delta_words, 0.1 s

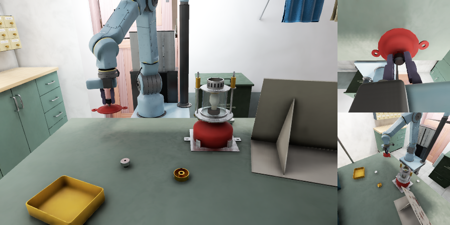R -225 271 782, 1 100 0, -99 0 -15, 21. Base. Camera 405, -1 39 92, 100 3 0

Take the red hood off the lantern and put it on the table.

R left 46 down 31 away 10 ccw 1 close 20 B500500500
